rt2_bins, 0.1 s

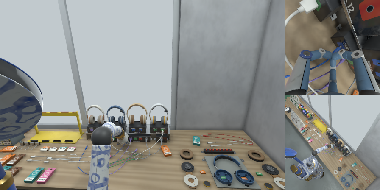R 687 -1 33, 61 -4 -79, 36 -88 31, 0, tips 0 -9 133, 5 3 129, -8 6 133. Base. Camera -312 -239 784, 94 8 -33, 7 -100 -4

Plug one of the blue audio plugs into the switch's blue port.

0 130 128 128 128 128 128 241 128 128 128 128 128 128 129 127 127 128 128 128
